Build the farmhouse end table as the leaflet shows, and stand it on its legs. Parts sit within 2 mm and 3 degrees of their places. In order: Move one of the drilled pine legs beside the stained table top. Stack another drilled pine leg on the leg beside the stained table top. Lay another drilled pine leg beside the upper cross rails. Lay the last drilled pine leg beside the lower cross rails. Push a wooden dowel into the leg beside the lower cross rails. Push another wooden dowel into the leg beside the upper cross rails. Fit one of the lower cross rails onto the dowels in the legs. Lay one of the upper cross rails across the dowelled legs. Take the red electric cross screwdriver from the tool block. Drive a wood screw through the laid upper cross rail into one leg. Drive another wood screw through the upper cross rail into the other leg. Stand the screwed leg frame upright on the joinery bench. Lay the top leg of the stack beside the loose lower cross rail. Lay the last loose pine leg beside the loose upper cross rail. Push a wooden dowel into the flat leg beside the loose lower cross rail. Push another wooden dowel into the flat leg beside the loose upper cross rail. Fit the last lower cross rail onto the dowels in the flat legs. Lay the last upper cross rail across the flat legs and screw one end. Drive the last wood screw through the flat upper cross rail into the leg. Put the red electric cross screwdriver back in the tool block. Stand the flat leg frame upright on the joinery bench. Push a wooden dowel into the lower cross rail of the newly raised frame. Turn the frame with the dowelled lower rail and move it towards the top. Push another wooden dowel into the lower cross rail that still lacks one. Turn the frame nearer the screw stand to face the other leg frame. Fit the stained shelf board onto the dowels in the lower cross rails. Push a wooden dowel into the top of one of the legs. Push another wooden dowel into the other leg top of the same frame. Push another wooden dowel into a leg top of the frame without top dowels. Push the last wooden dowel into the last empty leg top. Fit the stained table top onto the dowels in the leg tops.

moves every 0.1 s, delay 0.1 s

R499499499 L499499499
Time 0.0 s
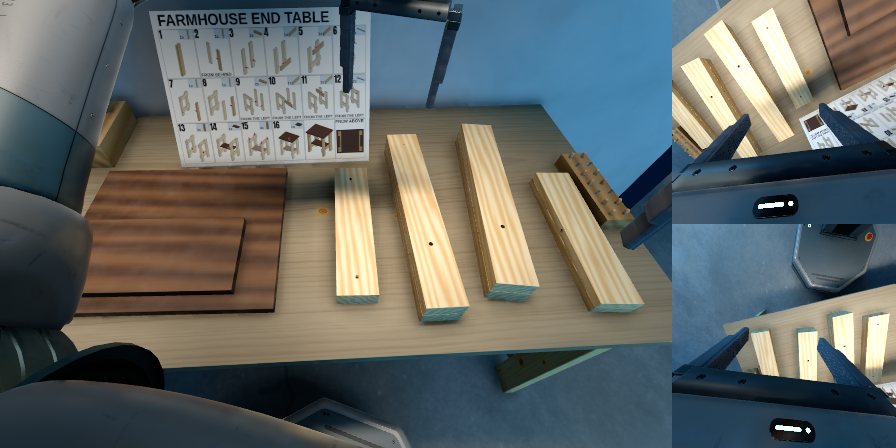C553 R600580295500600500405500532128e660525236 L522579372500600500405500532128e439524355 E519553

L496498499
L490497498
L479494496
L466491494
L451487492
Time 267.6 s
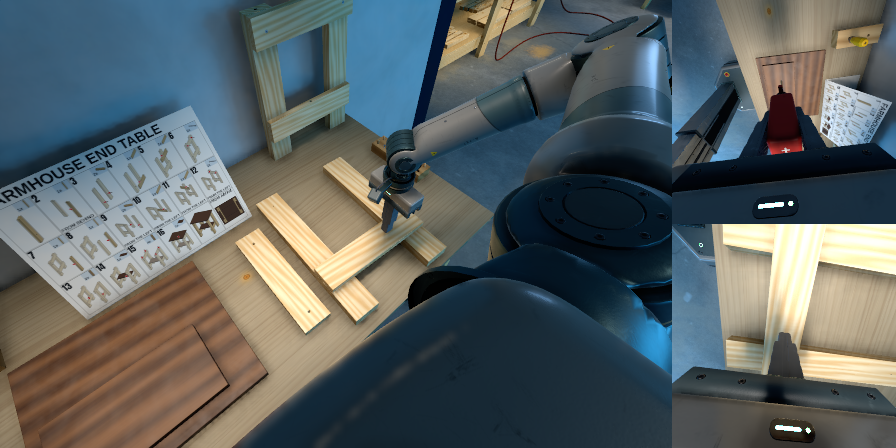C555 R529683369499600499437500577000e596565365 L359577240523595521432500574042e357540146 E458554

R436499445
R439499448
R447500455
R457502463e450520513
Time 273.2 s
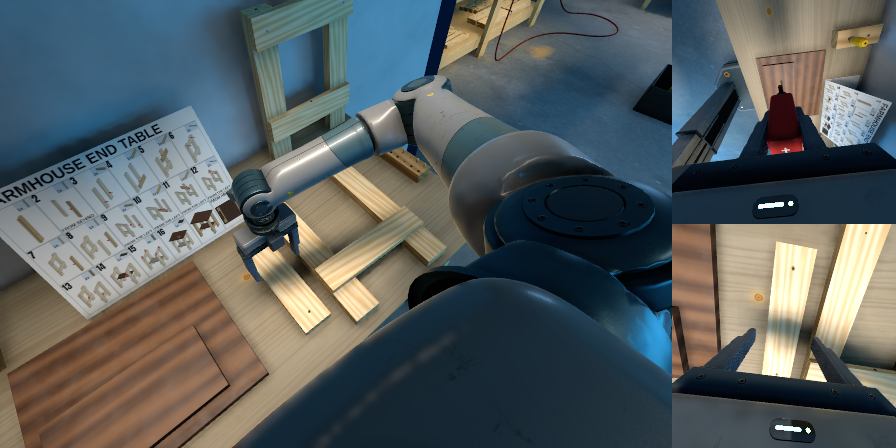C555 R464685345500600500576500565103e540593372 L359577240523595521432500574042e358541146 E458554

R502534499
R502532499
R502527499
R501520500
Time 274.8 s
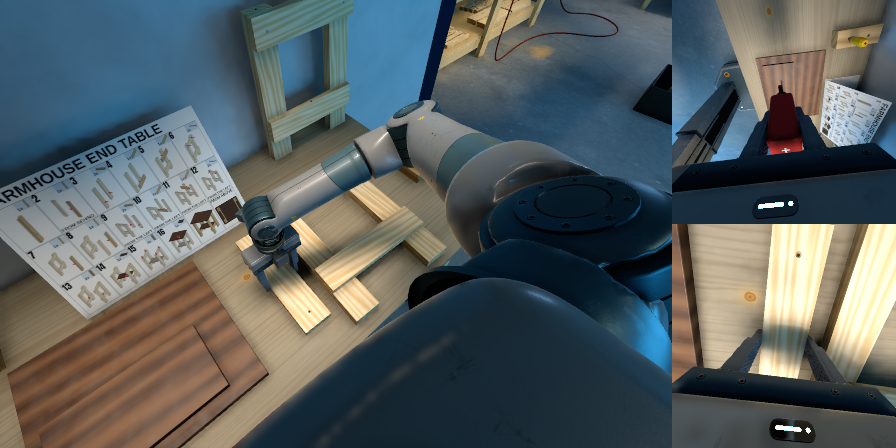C555 R464700345500600500576500565076e539600369 L359577240523595521432500574042e358541146 E458554

hold
R501493500
R501486500e499491504
R501476501e501486507
R502469501e502483508
R503463503500498500500e504480509
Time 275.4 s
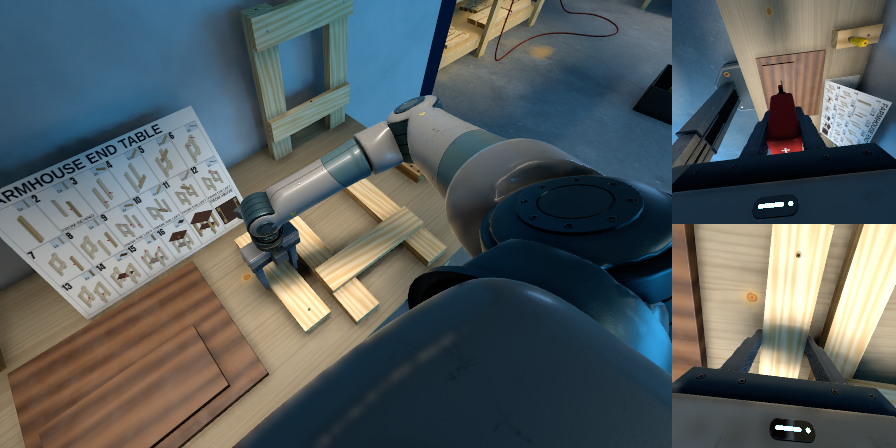C555 R464695345500600500576500565076e540597370 L359577240523595521432500574042e358541146 E458554

R504460506500496500500e506477510
R507464513500490500500
R511469522500484500500
R515476533500476500500
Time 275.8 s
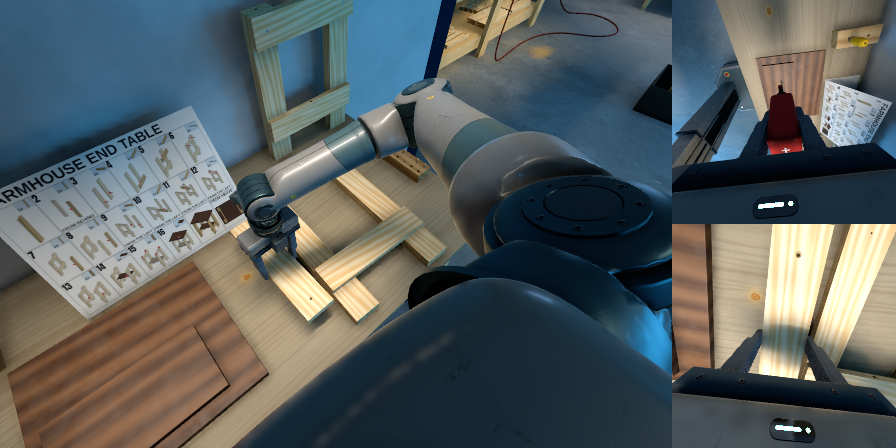C555 R466684349500600501570500571076e543590373 L359577240523595521432500574042e358541146 E458554

R519480543500469500500
R523483552500463500500
R525483558500460500500
R526483561500457501500
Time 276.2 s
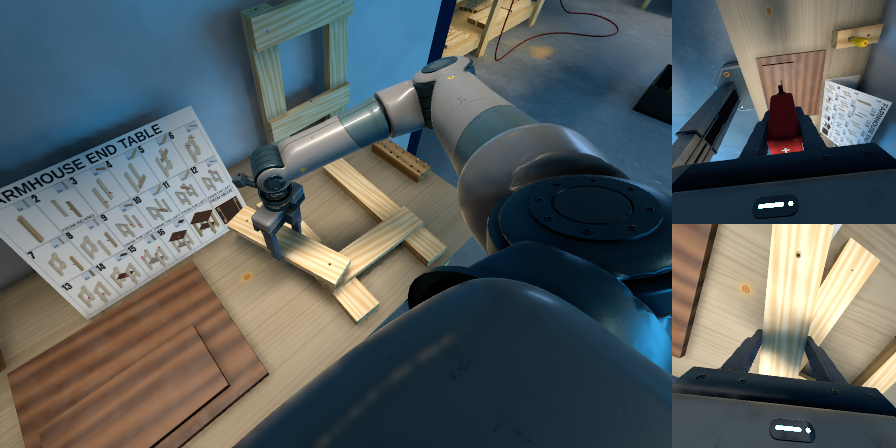C555 R471678363500600500540500592076e551581376 L359577240523595521432500574042e358541146 E458554

R527484562500456501500
R528487562501456501500e521476503
R528490563501456500500e517480502
R527494563501455500500
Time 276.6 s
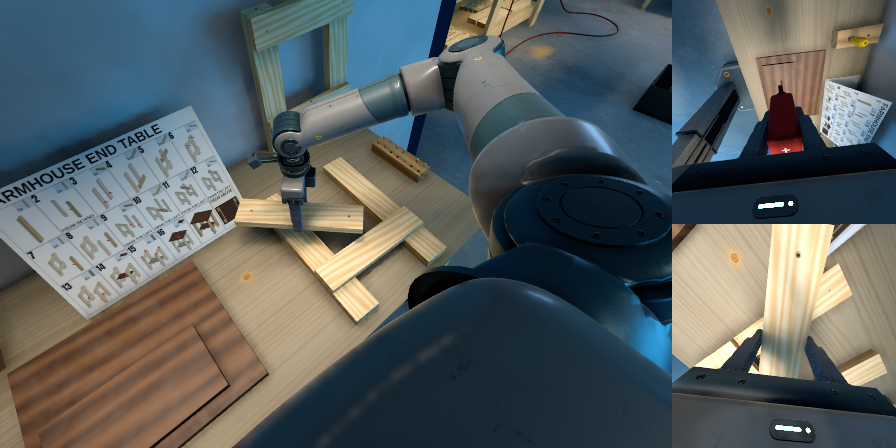C555 R479675382499600500494500600076e559574376 L359577240523595521432500574042e358541146 E458554

R526499562501456500500
R525503557501459500500
R522505550501464500500
R517505537501472500500
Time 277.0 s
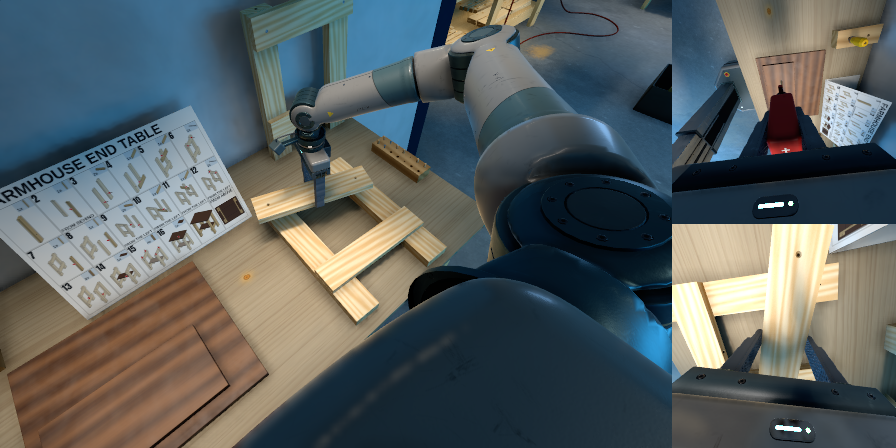C555 R487675401499600499451500587076e561572376 L359577240523595521432500574042e358541146 E458554

R512504526501480500500
R507502514
hold
R502499502500498500500
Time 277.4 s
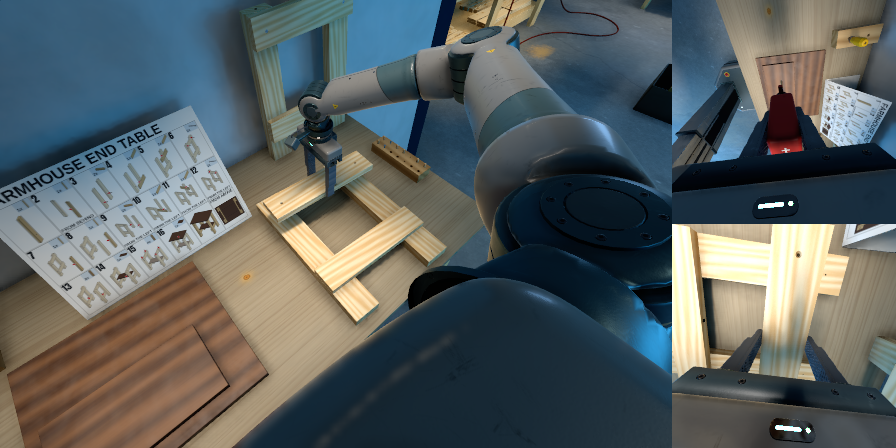C555 R490677407499600500437499578076e561572376 L359577240523595521432500574042e358540146 E458554

R501498500
hold
hold
R498502503
R493506508
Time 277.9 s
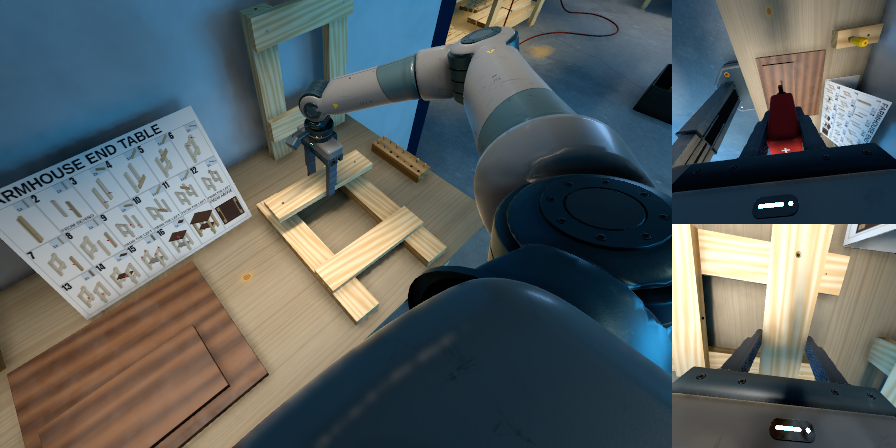C555 R490677408499600500437499577076e561572376 L359577240523595521432500574042e358540146 E458554

R486515517500499500500
R479522526
R475526531
R475527531
